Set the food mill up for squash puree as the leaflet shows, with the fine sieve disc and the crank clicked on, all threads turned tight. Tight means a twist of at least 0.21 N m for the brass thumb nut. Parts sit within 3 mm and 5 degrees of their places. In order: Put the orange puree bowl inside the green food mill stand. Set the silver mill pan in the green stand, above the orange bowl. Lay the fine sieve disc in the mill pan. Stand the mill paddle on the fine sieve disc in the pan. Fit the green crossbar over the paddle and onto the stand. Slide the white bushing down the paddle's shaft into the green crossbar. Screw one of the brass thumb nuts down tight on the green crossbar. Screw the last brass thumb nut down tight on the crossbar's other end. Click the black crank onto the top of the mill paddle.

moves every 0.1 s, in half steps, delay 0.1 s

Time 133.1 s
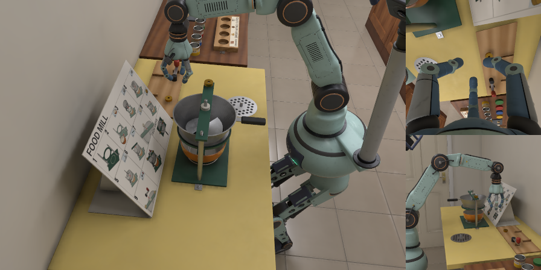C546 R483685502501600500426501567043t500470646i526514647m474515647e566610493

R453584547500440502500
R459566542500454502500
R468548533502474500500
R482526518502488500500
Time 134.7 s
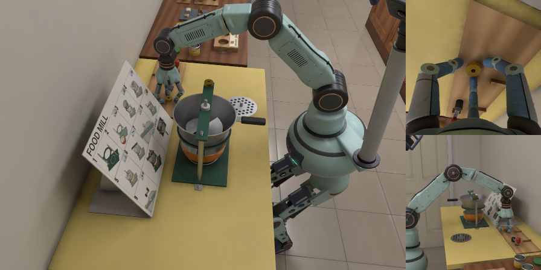C546 R474716514500600500405500531043t500470646i526514647m474515647e553621498

R500500500t500503500i497499500m503498500
Rt500504500i496498500m505497500
Rt500504500i496498500
Rt500504500i496497500m505497500
Rt500504500i496498500m505497500
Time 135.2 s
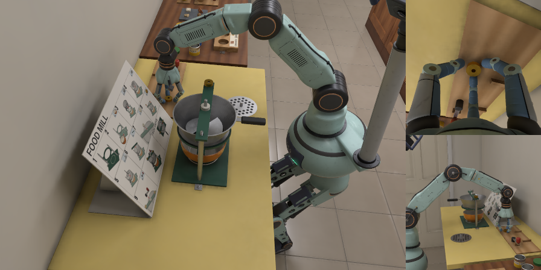C546 R474716514500600500405500531035t500474646i522513647m478512647e553621498

Rt500504500i496498500m505497500
Rt500504500i496498500m505497500
Rt500504500i498499500m501500499
Rt500501500i498499499m503498499
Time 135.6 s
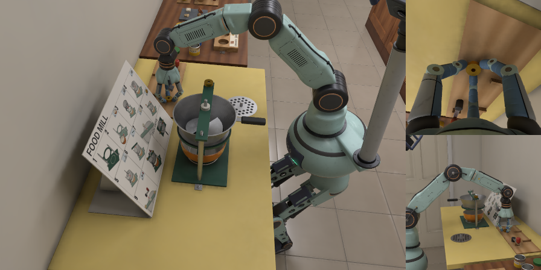C546 R474716514500600500405500531026t500478647i519511647m482510647e553621498

Rt500505498i491495496m510495496
Rt500510495i485491492m516491492
Rt500512494i483490491m518490490
Ri483491491
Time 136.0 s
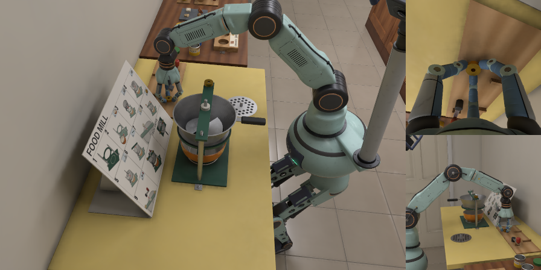C546 R474716514500600500405500531024t500480646i518509646m483509647e553621498

R500490500i483492492
R500480500
R500474500
R500472500
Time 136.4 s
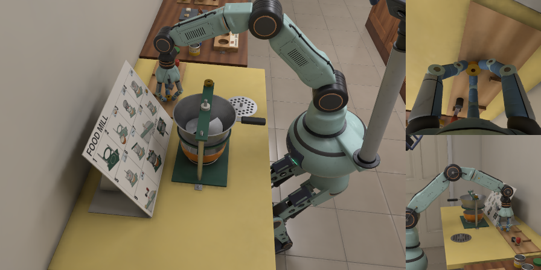C546 R474714514500600500405500531023t500480646i518509646m484509647e554620498

R500480500
hold
hold
hold
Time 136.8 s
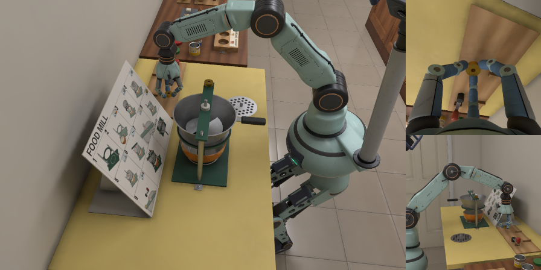C546 R474710514500600500405500531023t500480646i518509646m484509647e555620497

R504486486500488500500
R507470471500472500500
R510460463500452500500
R513456459500436500500
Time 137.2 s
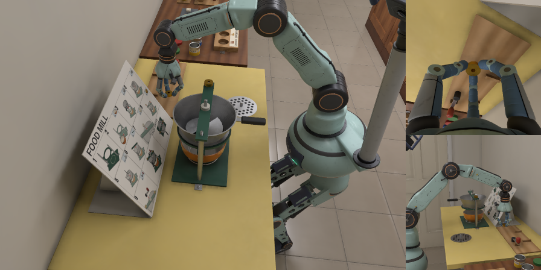C546 R475705508500600500401500511023t500480646i518509646m484509647e558617495

R513454459500428500500
R513450455500424500500
R516444449500422500500i483493491
R518442446500424498500
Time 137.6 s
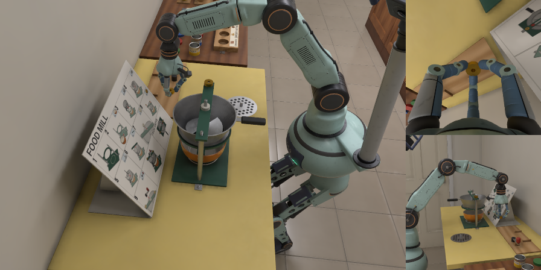C546 R478694498499600500411499455023t500480646i517510646m483509647e563612491

R518438442500426498500
R519436438500424500500
R522434432500424500500
R524432428500424498500
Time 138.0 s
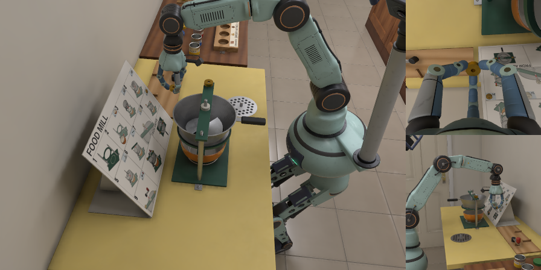C546 R482680485499600500449500414023t500480646i517510646m483509647e569607487

R524432424500424498500
R525434422500424500500
R527434416498422500500
R529440415500424498500
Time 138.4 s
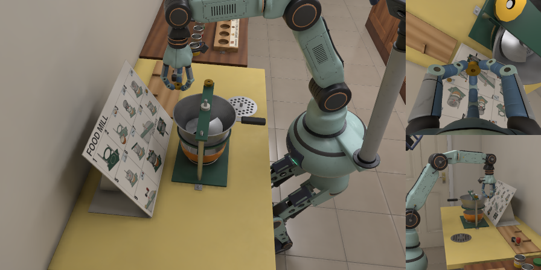C546 R488665467499600500505500400023t500480646i517510646m483509647e574605482

R530444413500422500500
R530450411498422500500
R530458413498426498500
R530464413500424498500
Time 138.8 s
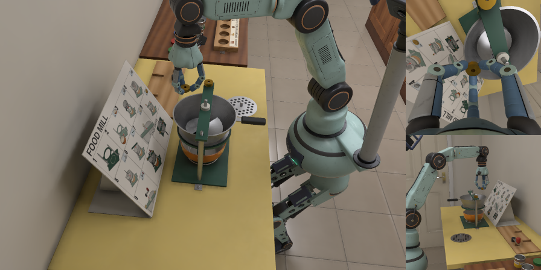C546 R494654448500600500560500420023t500480646i517510646m483509647e575605476

R527472416500424500500
R527480416498422500500
R526492424500424500500
R524500430500426500500
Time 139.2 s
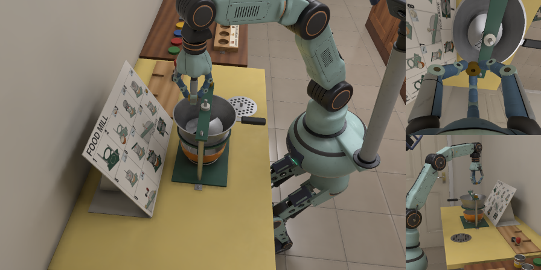C546 R500650430500600500594501466023t500480646i517510646m483509647e575607470

R521508436498424500500
R518518446498424498500
R514526459500434500500
R509532469500448500500
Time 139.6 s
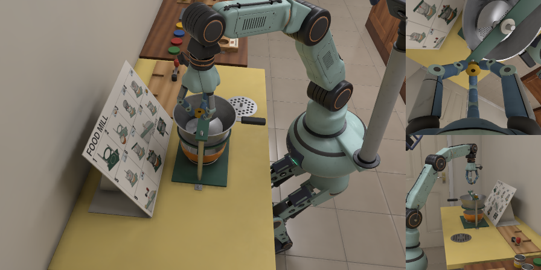C546 R504653418500600500598500520023t500480646i517510646m483509647e575608465

R506532483500468500500
R503530494500486500500
R500516500i484493492
hold
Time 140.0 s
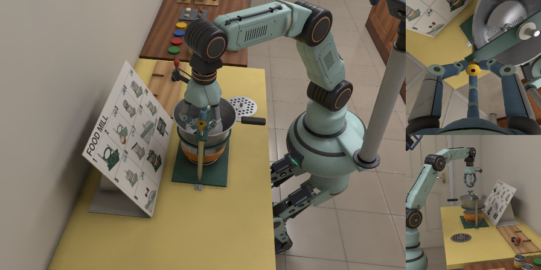C546 R505659415500600500594500535023t500480646i517510646m483509647e576608465

R500500500
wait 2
R500502502
R502506502
R502508502
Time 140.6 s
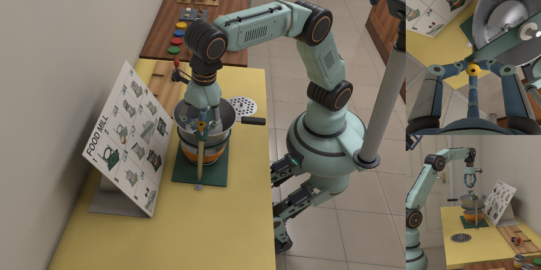C546 R505660415500600500594500535023t500480646i517510646m483509647e576608465

R502508500
R502508500
R502508502
R502508502
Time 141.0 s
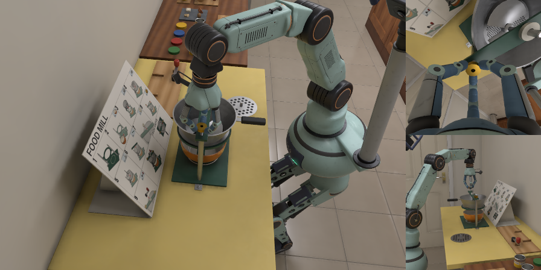C546 R505662416500600500594500535023t500480646i517510646m483509647e577607466

R500510500
R500510500
R500510500
R500510500
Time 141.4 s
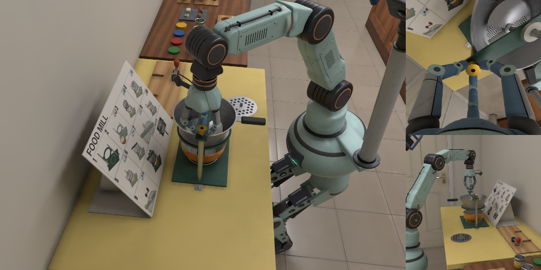C546 R506664416500600500594500535023t500480646i517510646m483509647e577607466

R500510500
R500506500
R500500500
hold
hold
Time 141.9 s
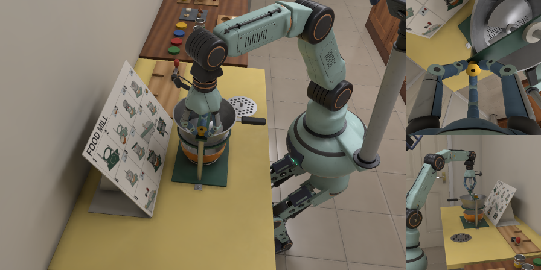C546 R506665416500600500594500535023t500480646i517510646m483509647e577607466

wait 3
R500500500500528500500
R500500500500558500500m518492490
R500500500498586500500
R500500500498606500500
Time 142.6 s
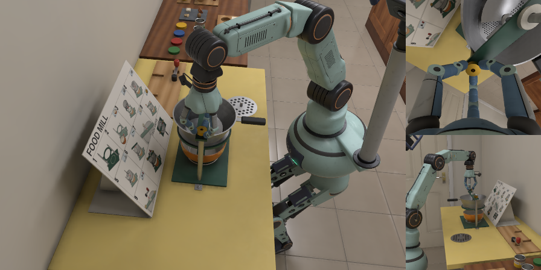C546 R506665416500600500600500496023t500480646i517510646m484510646e577607466

R500500500500616500500
R500500500500616500500
R500500500500618500500
R500500500500618500500
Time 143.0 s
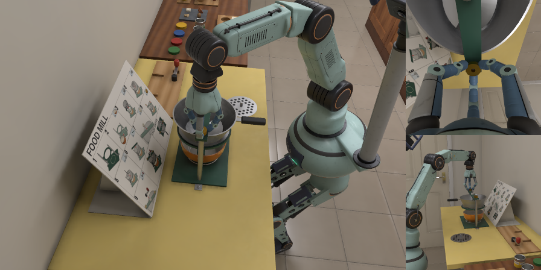C546 R506665416500600500561500421023t500480646i517510646m484510646e577607466

R500500500500620500500
R500500500500618500500
R500500500498616500500
R500500500498618500500
